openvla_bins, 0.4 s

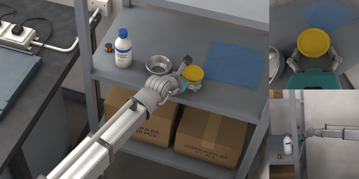R 190 -35 1391, 60 -16 79, 72 54 -44, 70. Camera 1045, 1 -65 -76

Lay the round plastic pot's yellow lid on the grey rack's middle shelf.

110 138 109 137 134 123 255
